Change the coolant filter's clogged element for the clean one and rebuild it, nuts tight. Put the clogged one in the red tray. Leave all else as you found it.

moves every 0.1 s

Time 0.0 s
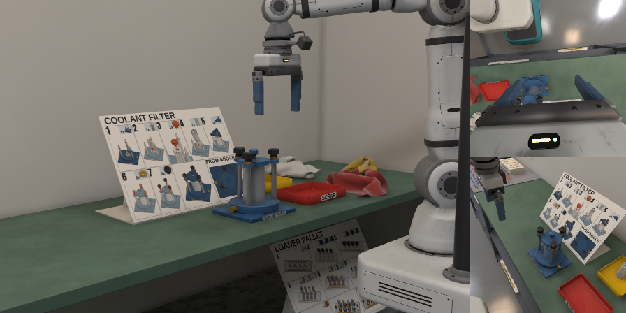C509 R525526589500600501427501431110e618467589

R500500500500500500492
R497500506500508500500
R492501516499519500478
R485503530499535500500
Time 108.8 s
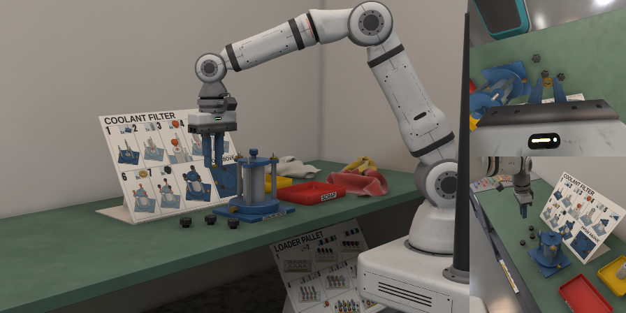C509 R486562599500600501424501435019e575479592

R490559488499457501500
R495560493500457501500
R498556496500459501500
R499545499500468500500
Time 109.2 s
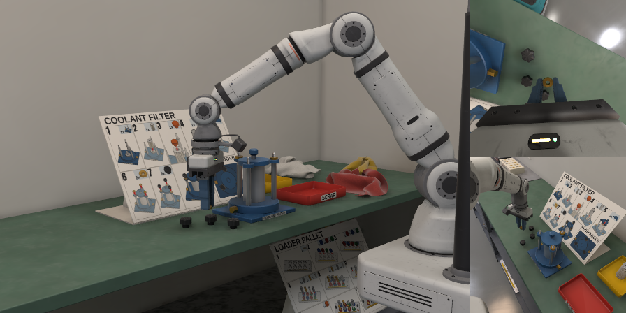C509 R482586595500600500475500403019e565484592

R500533500500478500500
R500521500500488500500
R500513500
R500506500
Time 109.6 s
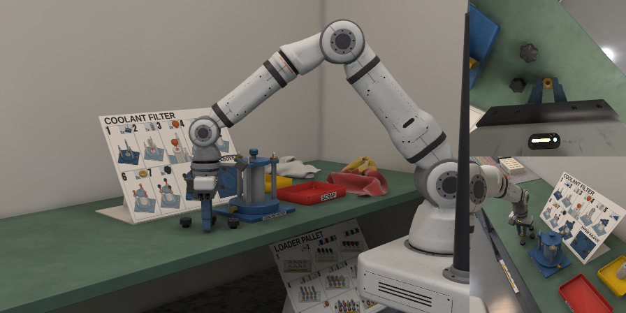C509 R482596595501600500496500400019e560488592

hold
hold
hold
R500500500500500501512
R500498500
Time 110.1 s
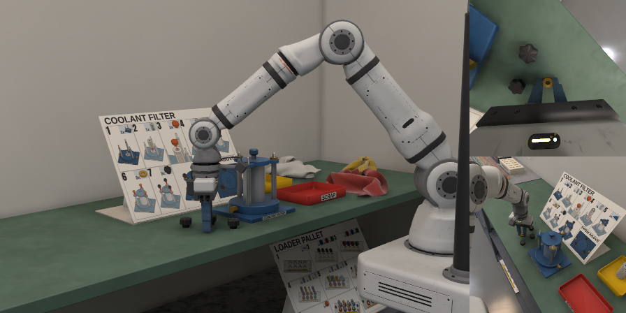C509 R482597595500600500495500400019e560488592

R501491500
R501481500500499500500
R501465501500497500500
R502452503500496500500
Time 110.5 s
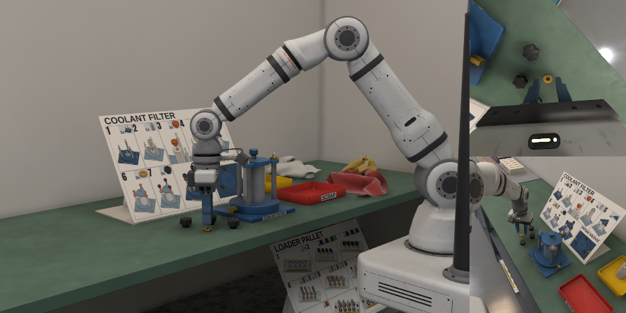C509 R482590595500600500497500400031e564485592

R505442506500495500500
R509439510500495499500
R513439516500495499500
R519443522500495500500
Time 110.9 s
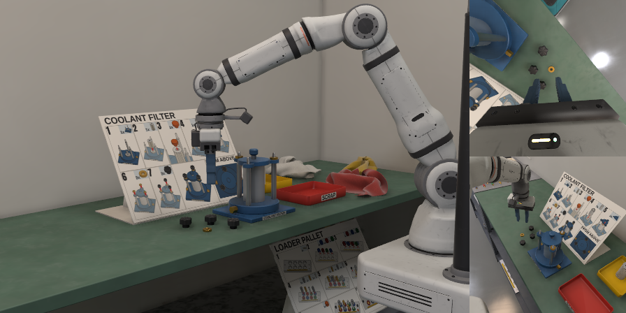C509 R486565599500600500504500400031e574479593

R527452529500494500500
R534461536500494500500
R539476543500495500500
R542487546500495500500
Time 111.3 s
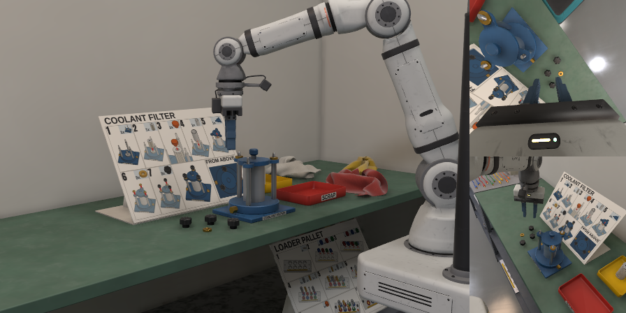C509 R499549613499600500512500401031e589473595

R544495548501495499500
R544499548501495499500
R543503547501495499500
R539507543500495500500
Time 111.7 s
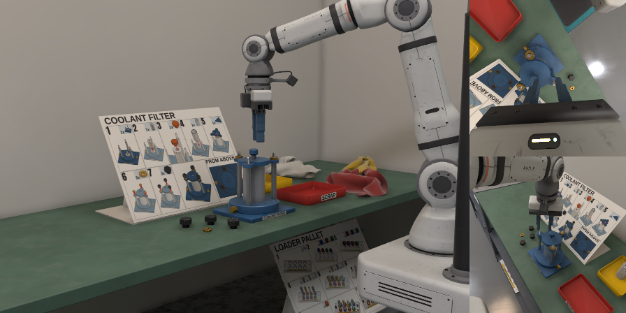C509 R517548632500600500519500402031e601469597

R528511531500496500500
R517514519
R508510508501499499500
hold
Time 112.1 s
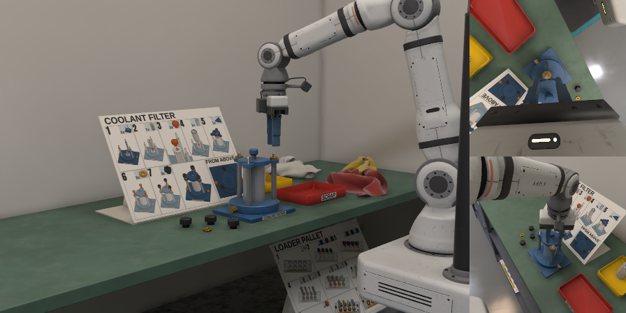C509 R526552641500600500523500403031e604469598

hold
hold
R500511501
R500520501
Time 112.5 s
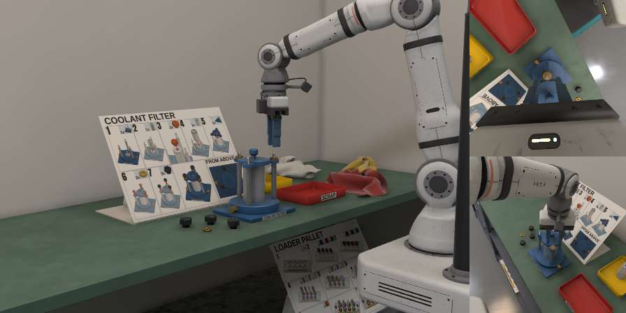C509 R526554642500600500523500403031e604469599

R500522501
R500516500
R500510500
R500505500
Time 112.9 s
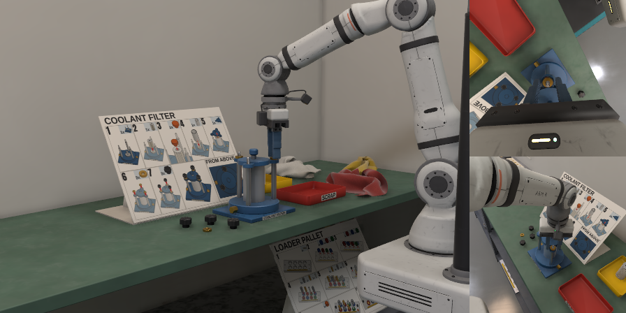C509 R526561642500600500523500403031e602470600

hold
hold
R500499500500500500484
hold
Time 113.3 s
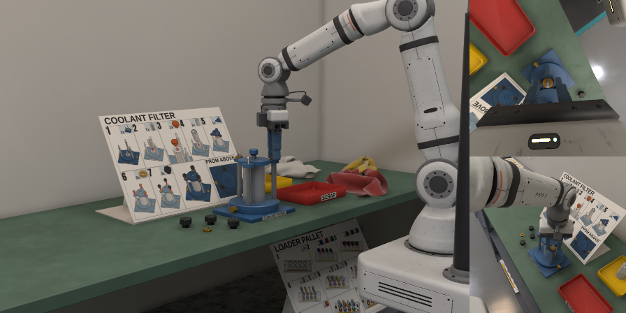C509 R526561642500600500523500403031e602470600

hold
hold
hold
hold
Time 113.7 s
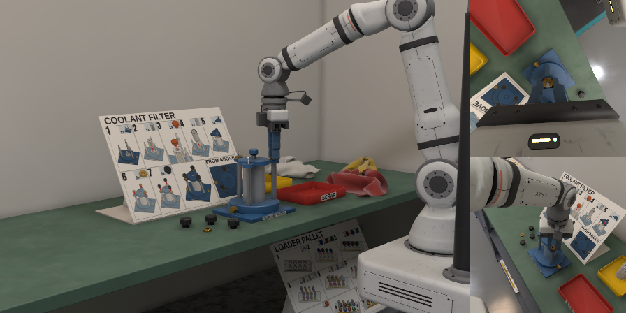C509 R526561642500600500523500403020e602470600

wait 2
R500493500
R500484500
R500478500
R500477499
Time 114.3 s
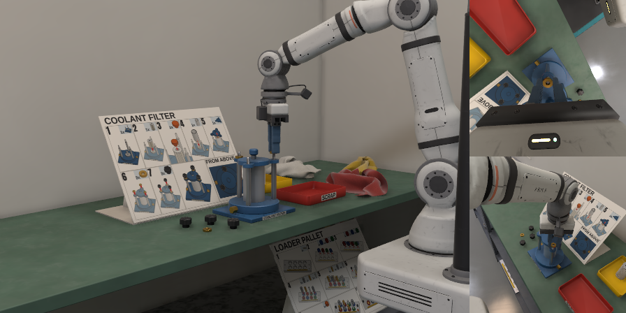C509 R526556642500600500523500403020e603469599

R498481497
R495485492
R487491479500501500500
R479496465500503500500
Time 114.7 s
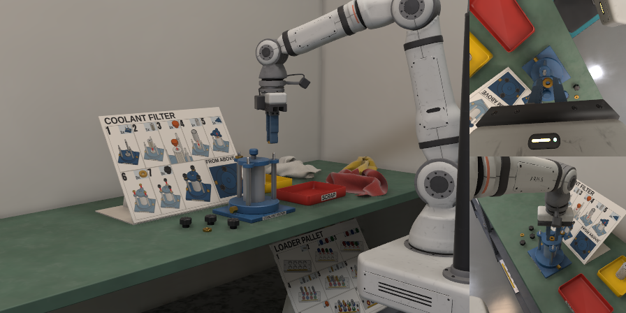C509 R523550638500600500522500403020e604469597

R473499453500504500500
R470500447499504500500
R469501445499504500500
R468503445499504500500
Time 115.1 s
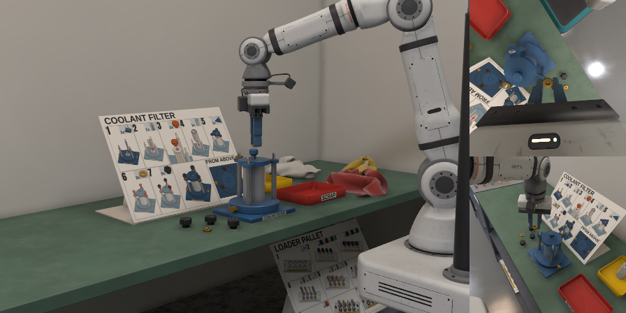C509 R511550618500600501517501401020e599470595

R468510446499504500500
R470519448499504500500
R473532454500504501500
R478543461500504501500
